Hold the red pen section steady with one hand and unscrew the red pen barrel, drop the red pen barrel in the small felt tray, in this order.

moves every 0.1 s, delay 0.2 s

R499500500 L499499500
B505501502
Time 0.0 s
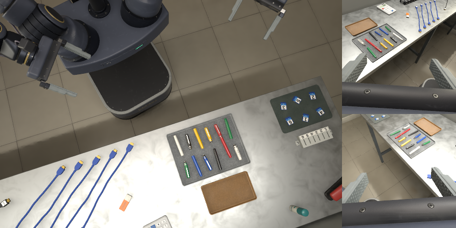C579 R436676314579557477474498404110e346628390 L558678350454548425413495550110e521613419

B517505509
R501500499 L501501499 B533509516
B543512521
B546513522
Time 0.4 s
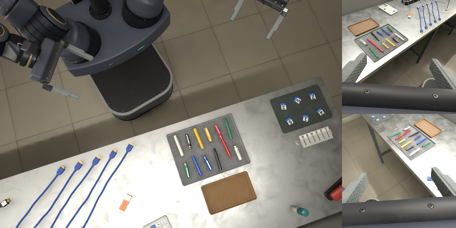C579 R442676310580557479476498403110e351628383 L563678349456548424412495547110e525613417

B541512520
B530509515
B513504507
hold
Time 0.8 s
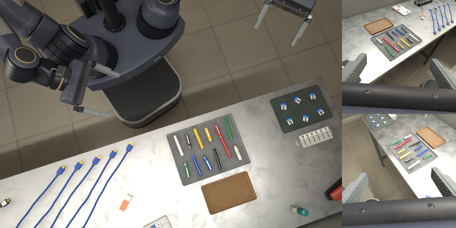C579 R462676297580558484482498402110e365628366 L580679343460548422410494542110e537613410

hold
hold
hold
hold
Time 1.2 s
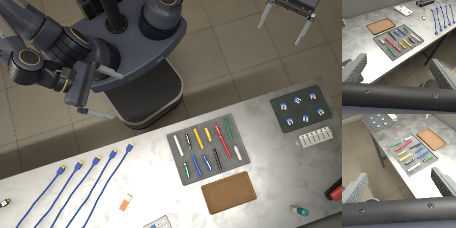C579 R462676298581557484482498402110e366628366 L580678344461548422409495542110e537613410

hold
hold
R506502498500498499492 L494507491502497500491
R514506495501495497480 L487515480504493499477
R521509492501492495500 L481521470507490499500
